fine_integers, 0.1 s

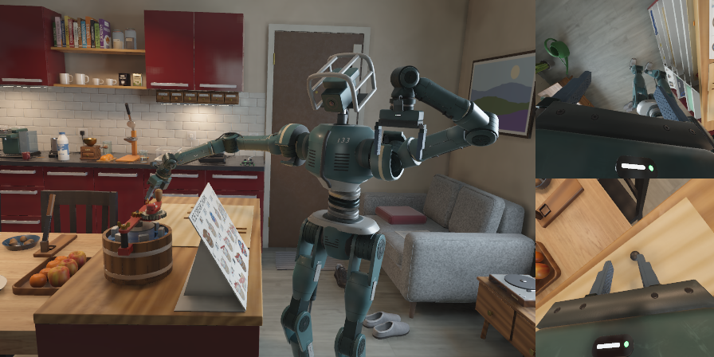R 345 -818 92, 16 -49 -86, -96 -26 -3, 42. L 322 339 424, 0 0 -100, 0 -100 0, 110. Base. Camera 1427 739 564, -77 -61 -20, -62 78 3
34484,-81821,9219,21929,-16924,6325,4214,32231,33882,42428,31392,35,2,11000,0,0,0

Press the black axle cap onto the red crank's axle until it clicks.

33546,-83606,6624,22072,-16246,6405,4213,32242,33859,42441,31398,36,-6,11000,5,-6,0
